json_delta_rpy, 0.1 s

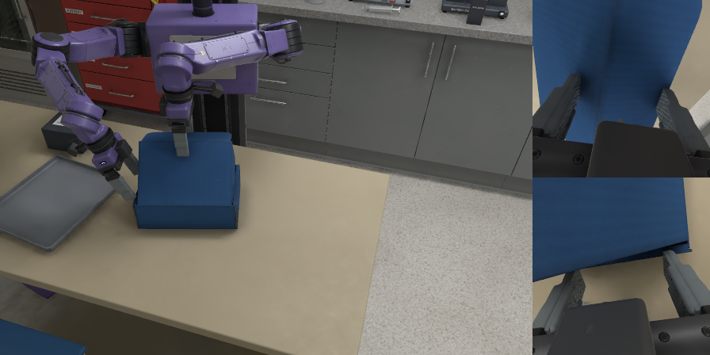R 608 -137 942, -1 38 -93, 100 0 0, 85. L 552 -5 1033, -4 0 -100, -100 0 4, 83. Base. Camera 1507 190 1716, -76 0 -64, 0 100 0

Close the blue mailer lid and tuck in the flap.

{"right": {"position": {"x": 0.1, "y": -0.1, "z": -1.0}}, "left": {"grip": 0.88}}
